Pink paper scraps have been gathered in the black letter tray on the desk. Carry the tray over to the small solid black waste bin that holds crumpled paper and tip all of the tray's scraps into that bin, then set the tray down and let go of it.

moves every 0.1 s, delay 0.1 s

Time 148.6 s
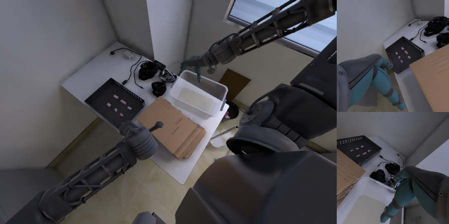C568 R530629358500600501419499559096t515488623i521606624m504606625r487607622e599512312 L461636279500600500581500442096t515512623i521394624m504394625r487393622e415581201 E446568

hold
E507500
E526500
E555501
E588501
E618502
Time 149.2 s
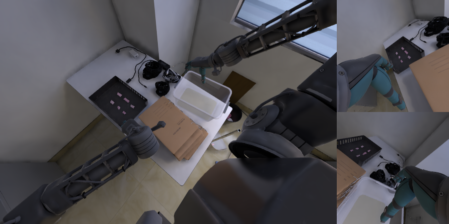C568 R545629353500600501427499568096t515488623i521606624m504606625r487607622e607512300 L467636283500600500574500432096t515512623i521394624m504394625r487393622e412581212 E453568

E643502
E660502
E669502
E669502
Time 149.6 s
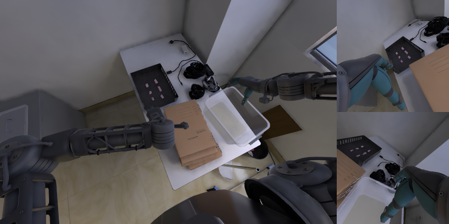C569 R602628310500600501475499597096t515488623i521606624m504606625r487607622e625511231 L498636294500600500525500403096t515512623i521394624m504394625r487393622e413581264 E486568

E661502
E643502
E618501
E587501
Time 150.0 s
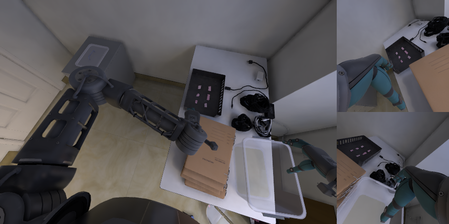C569 R627628233501600500539499592096t515488623i521606624m504606625r487607622e597511156 L534636283500600500461500408096t515512623i521394624m504394625r487393622e449581311 E523569

E553501
hold
hold
hold
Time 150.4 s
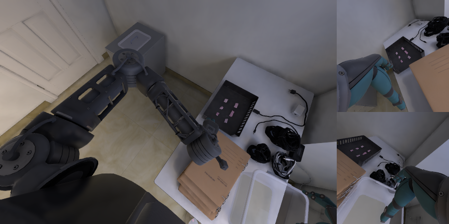C570 R623628204501600500560499580096t515488623i521606624m504606625r487607622e576511136 L544636273500600500441500419096t515512623i521394624m504394625r487393622e468581321 E537569

hold
hold
hold
L492497518498501503500
L485494536496502505500
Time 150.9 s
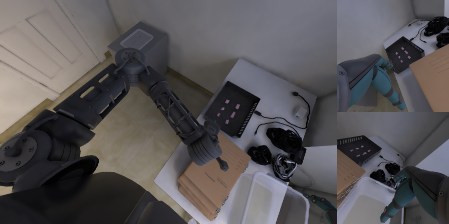C570 R622628203501600500560499580096t515488623i521606624m504606625r487607622e575511135 L544636275499600499440499420096t515512623i521394624m504394625r487393622e466580322 E537569

L479492549494502506500
L477492549494502507500e450488517
L477492549494502507500e451487513
L477492551494502507500e453489509
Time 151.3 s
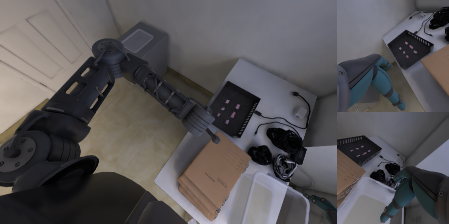C570 R622628203501600500560499580096t515488623i521606624m504606625r487607622e575511135 L535632294489599491438487423096t515512623i521394624m504394625r487393622e446576329 E537569

L475492552494502507500e457490505
L474493551495501508500
L474493551495501507500
L475493550495501507500
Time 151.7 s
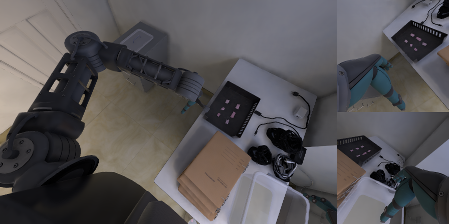C570 R622628203501600500560499580096t515488623i521606624m504606625r487607622e575511135 L524629315479596484439474425096t515512623i521394624m504394625r487393622e430573330 E537569

L473493550495501507500
L472493550495500507500
L471494550495499506500e477494497
Re500500500 L471494549496499506500e482493497
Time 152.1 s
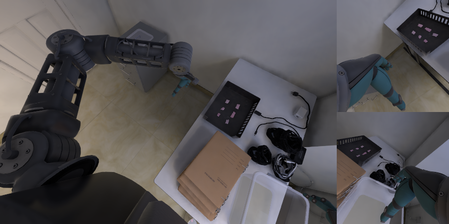C570 R622629203501600500560499580096t515488623i521606624m504606625r487607622e576512135 L512627335471593476441463428096t515512623i521394624m504394625r487393622e420572329 E537569

L471494548496499506500e486493498
L469495548496499506500
L468494547496498505500
L467496546496498504500
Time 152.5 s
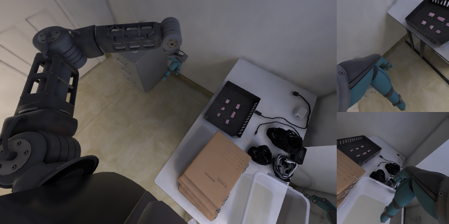C570 R622628203501600500560499580096t515488623i521606624m504606625r487607622e575511135 L499623354464589470446454430096t515512623i521394624m504394625r487393622e414569328 E537569

L466497545496497504500
L464496545497496504500
L463496544497495504500e495495499
L462497543498495503500
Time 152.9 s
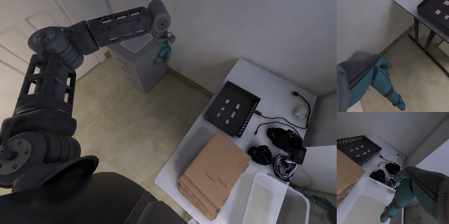C570 R622628203501600500560499580096t515488623i521606624m504606625r487607622e575511135 L485622371462585463452448430096t515512623i521394624m504394625r487393622e412569328 E537569

L460498542498494503500
L458499540498493502500
L456499538499492501500
L455500536500491500500
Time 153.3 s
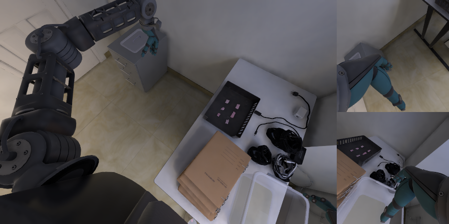C570 R622628203501600500560499580096t515488623i521606624m504606625r487607622e576511135 L468621387464583457460444427096t515512623i521394624m504394625r487393622e411569327 E537569

L453502534500490500500e495498499
L452503531501488499500
L453503526502488499500
L455504521502488498500
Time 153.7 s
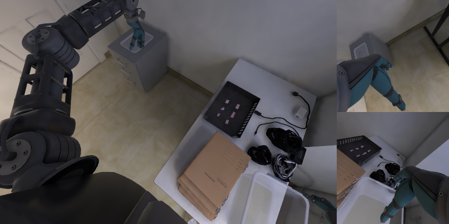C570 R622628203501600500560499580096t515488623i521606624m504606625r487607622e576511135 L449622400472583452472445421096t515512623i521394624m504394625r487393622e408569327 E537569

L462504516502490498500
L470503512502491498500
L483502506502495499500
hold
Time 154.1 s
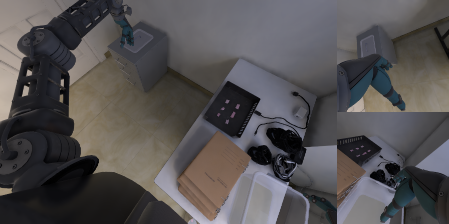C570 R622628203501600500560499580096t515488623i521606624m504606625r487607622e576511135 L437624405480585451480448417096t515512623i521394624m504394625r487393622e405569325 E537569

L500500500
hold
hold
B500500498
B500498492
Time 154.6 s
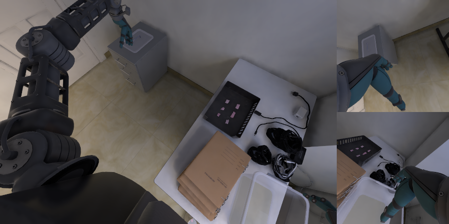C570 R622628203501600500560499580096t515488623i521606624m504606625r487607622e576511135 L437624405480585452480448417096t515512623i521394624m504394625r487393622e405569325 E537569

B500496482
B500493471
B500491461
B501488452
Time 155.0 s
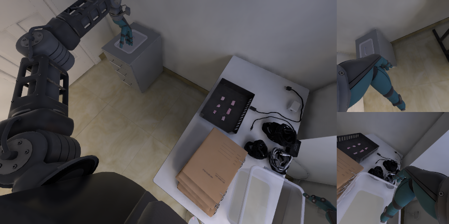C570 R622628203501600500560499580096t515488623i521606624m504606625r487607622e576511135 L437624405480585452480448417096t515512623i521394624m504394625r487393622e405569325 E537569

B501486444
B501484437
B502483430
B504481424
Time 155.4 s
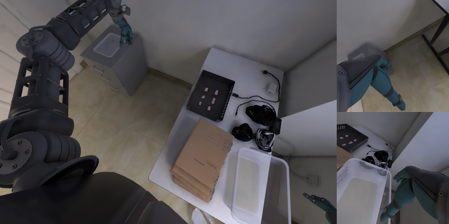C570 R622628203501600500560499580096t515488623i521606624m504606625r487607622e576511135 L437624405480585452480448417096t515512623i521394624m504394625r487393622e405569325 E537569

B506480419
B507479416
B508479413
B509479412
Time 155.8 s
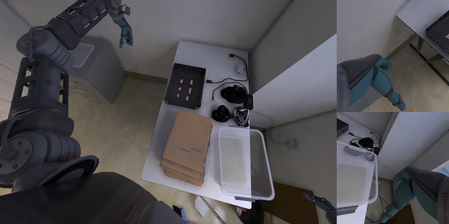C570 R622628203501600500560499580096t515488623i521606624m504606625r487607622e576512135 L437624405480585452480448417096t515512623i521394624m504394625r487393622e405569325 E537569

B510480413
B511481414
B512483417
B513484420
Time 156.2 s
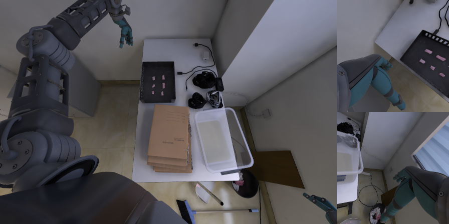C570 R622628203501600500560499580096t515488623i521606624m504606625r487607622e575512135 L437624405480585452480448417096t515512623i521394624m504394625r487393622e405569325 E537569

B513486425
B512488431
B511490438
B510491446
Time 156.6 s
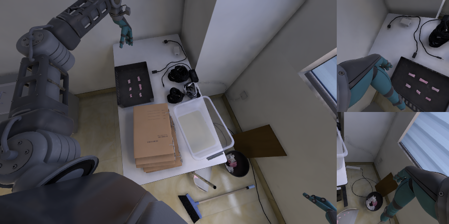C570 R622628203501600500560499580096t515488623i521606624m504606625r487607622e575512135 L437624405480585452480448417096t515512623i521394624m504394625r487393622e405569325 E537569

B509493455
B507495464
B505497473
B503498483
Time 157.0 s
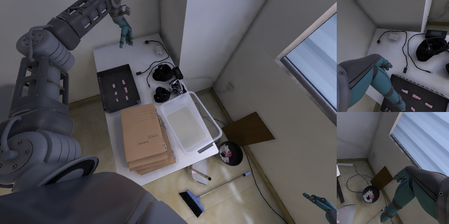C570 R622628203501600500560499580096t515488623i521606624m504606625r487607622e575511135 L437624405480585452480448417096t515512623i521394624m504394625r487393622e405569325 E537569

hold
hold
hold
hold
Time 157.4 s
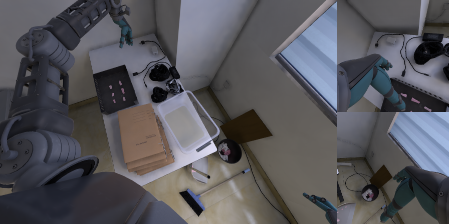C570 R622628203501600500560499580096t515488623i521606624m504606625r487607622e576511135 L437624405480585452480448417096t515512623i521394624m504394625r487393622e405569325 E537569

hold
hold
hold
hold
R500504500e500504500 L500504500e500504500
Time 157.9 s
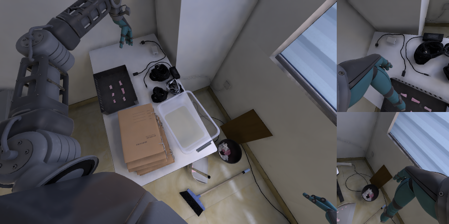C570 R622628203501600500560499580096t515488623i521606624m504606625r487607622e576511135 L437624405480585452480448417096t515512623i521394624m504394625r487393622e405569325 E537569

R500511500e500511500 L500511500e500511500
R500518500e500518500 L500518500e500519500
R500524500e501523499 L500524500e500522500
R500528500e504528497 L500529500e500525500
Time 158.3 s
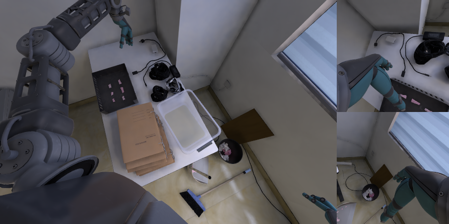C570 R622629203501600500560499580096t515488623i521606624m504606625r487607622e576512135 L437624405480585452480448417096t515512623i521394624m504394625r487393622e405570325 E537569

R500527500e503527498 L500527500e500524500
R500524500e501524499 L500525500e500523500
R500523500e500522500 L500522500e500522500
R500522500e500522500 L500522500e500523500
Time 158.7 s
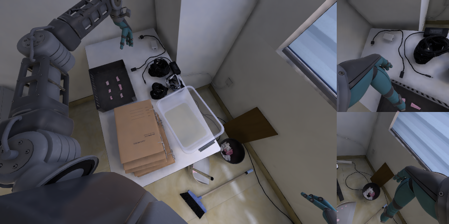C570 R622630203501600500560499580096t515488623i521606624m504606625r487607622e577513134 L437626405480585452480448417096t515512623i521394624m504394625r487393622e405570325 E537569

R500521500e499521500 L500521500e500522500
R500522500e499522500 L500522500e500522500
R500522500e499522500 L500521500e500522500
R499522500e499522500 L500522500e500523500
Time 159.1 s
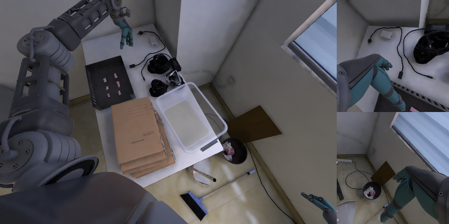C570 R622630203501600500560499580096t515488623i521606624m504606625r487607622e577513134 L437625405480585452480448417096t515512623i521394624m504394625r487393622e405570325 E537569

R500521500e499521500 L500522500e500523500
R500519500e498519502 L500520500e500521500
R500513500e495514503 L500513500e500517500
R500506500e496507502
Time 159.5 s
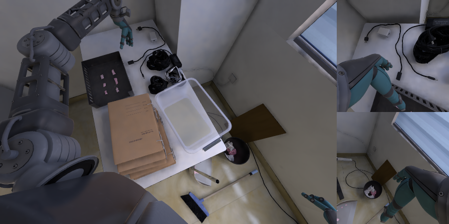C570 R622629203501600500560499580096t515488623i521606624m504606625r487607622e576512135 L437624405480585452480448417096t515512623i521394624m504394625r487393622e405569325 E537569

Re499502501
hold
hold
hold
